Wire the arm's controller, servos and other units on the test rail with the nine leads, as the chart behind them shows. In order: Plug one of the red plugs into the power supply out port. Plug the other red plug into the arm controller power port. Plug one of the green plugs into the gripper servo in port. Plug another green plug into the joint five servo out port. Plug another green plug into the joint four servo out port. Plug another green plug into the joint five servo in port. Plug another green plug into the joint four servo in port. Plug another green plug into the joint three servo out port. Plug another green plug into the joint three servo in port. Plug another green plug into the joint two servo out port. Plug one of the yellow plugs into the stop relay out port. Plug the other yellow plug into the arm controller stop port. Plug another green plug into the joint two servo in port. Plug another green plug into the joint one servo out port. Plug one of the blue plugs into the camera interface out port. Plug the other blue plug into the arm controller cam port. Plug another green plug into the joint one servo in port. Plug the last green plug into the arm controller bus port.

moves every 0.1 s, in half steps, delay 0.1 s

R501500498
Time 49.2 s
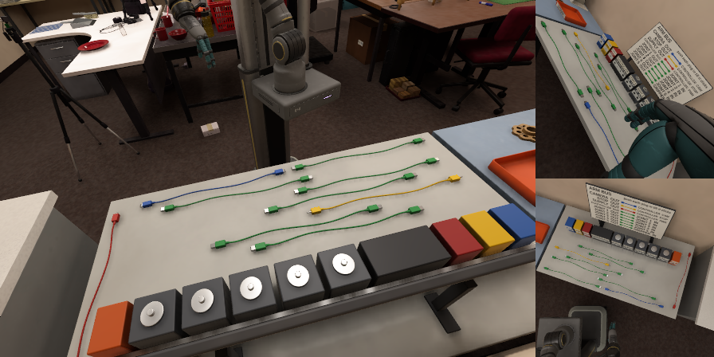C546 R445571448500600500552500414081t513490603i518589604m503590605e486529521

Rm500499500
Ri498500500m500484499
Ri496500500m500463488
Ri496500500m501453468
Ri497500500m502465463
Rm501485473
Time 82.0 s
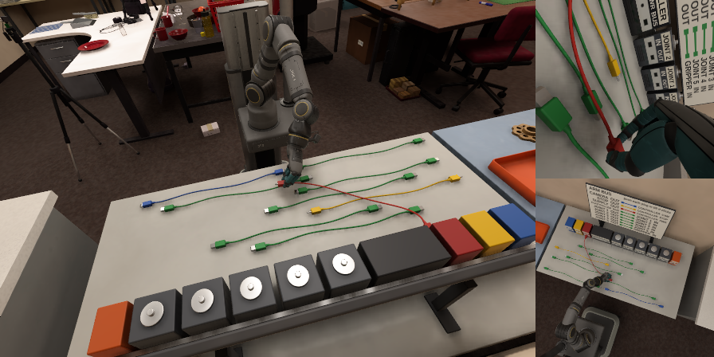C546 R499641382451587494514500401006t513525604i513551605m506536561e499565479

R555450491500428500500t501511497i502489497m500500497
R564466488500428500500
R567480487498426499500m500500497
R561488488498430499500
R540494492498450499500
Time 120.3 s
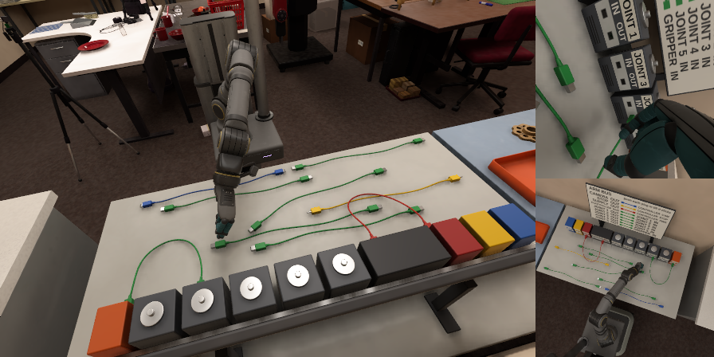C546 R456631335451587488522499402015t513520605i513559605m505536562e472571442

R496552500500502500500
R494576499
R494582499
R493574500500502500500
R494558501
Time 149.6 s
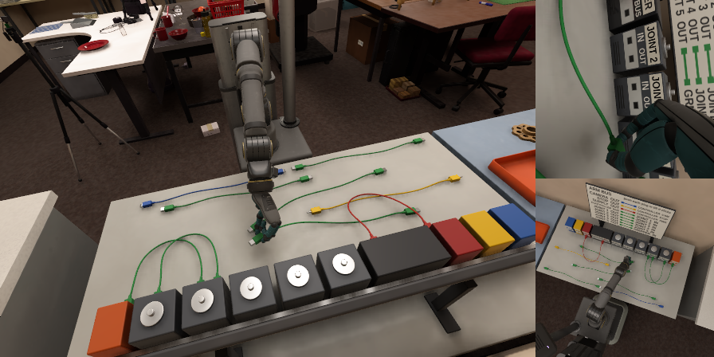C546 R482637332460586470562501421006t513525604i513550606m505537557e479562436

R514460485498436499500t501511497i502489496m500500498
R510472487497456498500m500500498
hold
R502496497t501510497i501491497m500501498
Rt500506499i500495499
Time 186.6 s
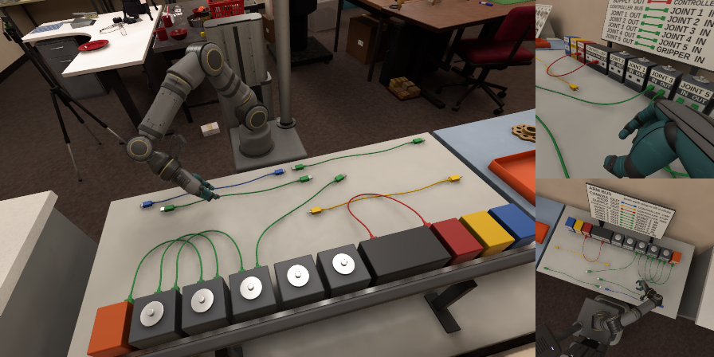C546 R449632366549582529553498415016t513520604i513559605m505537562e448567435

B499541500
B499550500
B499557500
B499563500
B499567500
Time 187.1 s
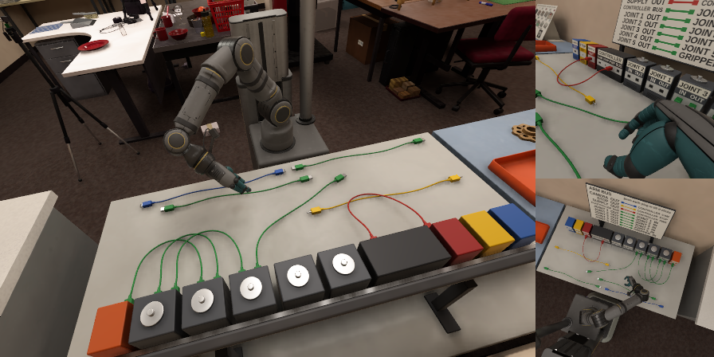C546 R474632371549582529553498415016t513520604i513559605m505537562e470567440

B499570500
B499570500
B499569500
B499566500
B499562499
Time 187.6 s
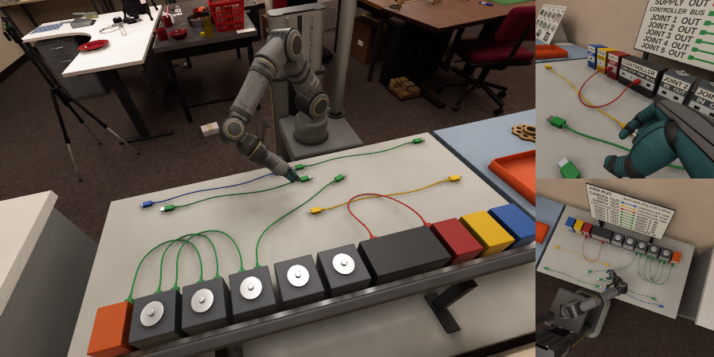C546 R509632379549582529553499415016t513520604i513559605m505537562e505567448

B499555499
B499547500
B499538500
B499529500
B500518500
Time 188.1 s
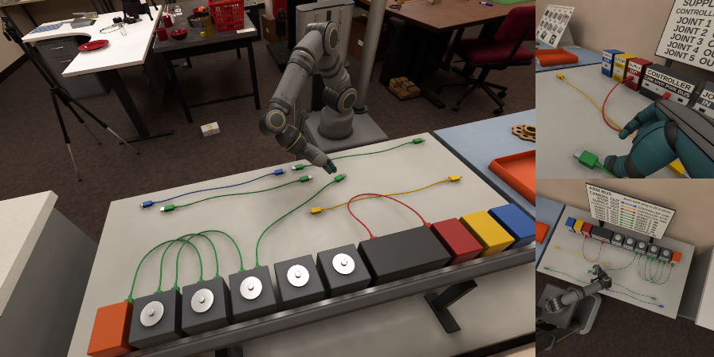C546 R534632385549582529553499415016t513520604i513559605m505537562e531567453

hold
hold
R497500498
hold
hold
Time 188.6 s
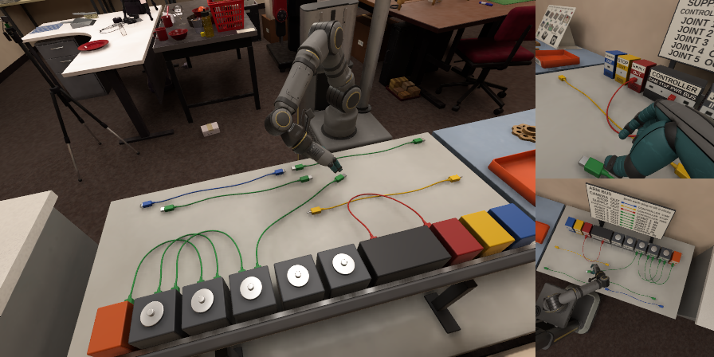C546 R536632385549582529553498415016t513520604i513559605m505537562e536567454

R500504500
R507524504
R514550508
R520572510
R522580511502502501500
R520572510
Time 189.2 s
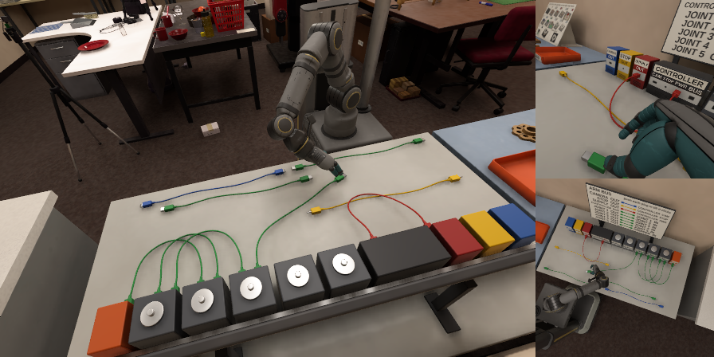C546 R538638386549582529553498415016t513520604i513559605m505537562e535568454

R515558509
R509536505
hold
hold
hold
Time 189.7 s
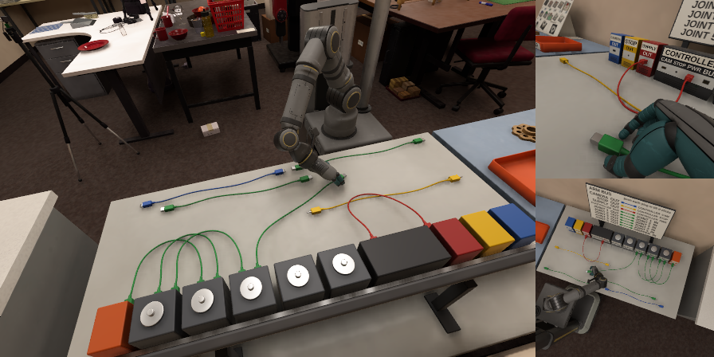C546 R541649388549582529552499415016t513520604i513559605m505537562e533569452

R502504501t500502500i500497500
R503506502t500504500i500495500
Rt499504500
Rt499504500i500495500
Rt499504500i500495500
R502502501t499504500i500494500
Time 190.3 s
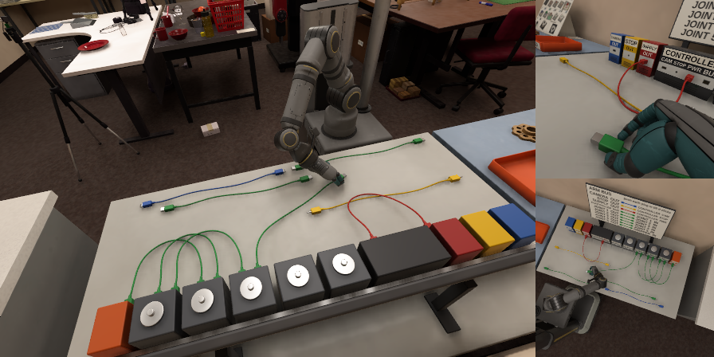C546 R541649388549582529552499415010t514523604i513555606m505537562e533569452

R501484503503508499500t499504500i500493500
R497458501503520499500t499504500i501492499
R490426489501542498500t500502499i501496498
R482410472500562500500t501507497i501493497m500499499
R470416446500576500500t501508498m500500497
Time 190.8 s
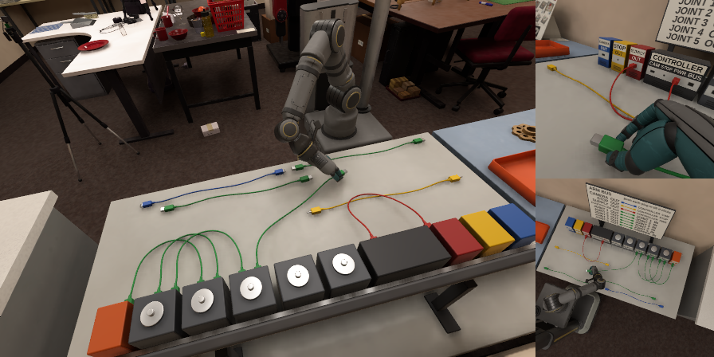C546 R540642387553582522539499408007t513525605i513551606m505537562e537566455

R458434423500582500500t500506499i500496499
R450458406499582497500t501506499i501495499m500500497
R444478396498584499500t501507498i501494498m500500497
R445490391498584499500t501508498i501492498
R444494388500584500500t501509497i501491497m500500497
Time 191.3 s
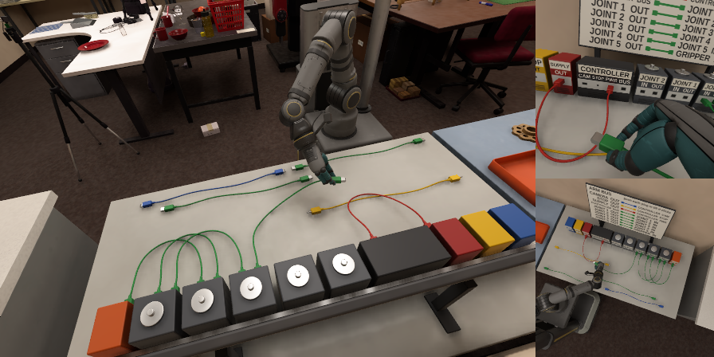C546 R533631371557582493487500401006t513526604i513551606m505537558e546562460

R446496389500584500500t501510497i502490497
R446500389500584500500t501511497i502489497m500500498
R452504391497580501500m500500498
R460510393497578501500i501489496m500500498
R472520403496574502500e562530407
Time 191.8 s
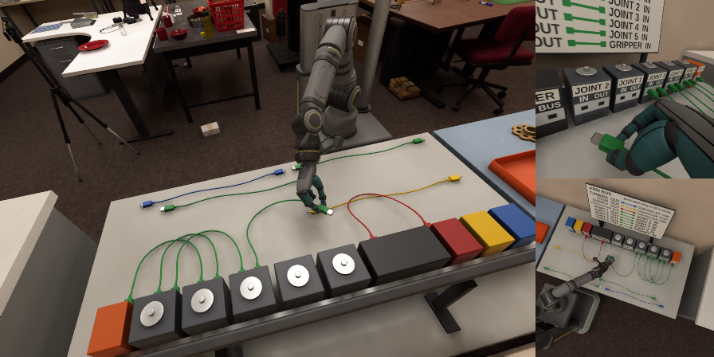C546 R519631345542581460429502429005t513526604i513551606m505537554e545564452

R485528413498572503500e589540400
R493532428498566503500
R502532440500558504500
R507526455499546506500
R510516469499528506500
